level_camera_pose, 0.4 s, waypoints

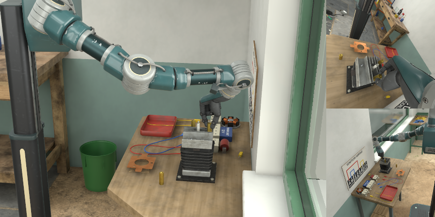R 158 643 1535, 0 100 1, -69 -1 72, 3, tips 16 34 124, 16 59 126, 6 45 63, -10 43 57, -22 42 52. Base. Camera 829, 0 36 93, 100 0 0
R540661634500600501431499572003t500500500i500500500m500500500r500500500l500500500 B500500500

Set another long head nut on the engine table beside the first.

R537649631501600501442500581000t501507498i501493498
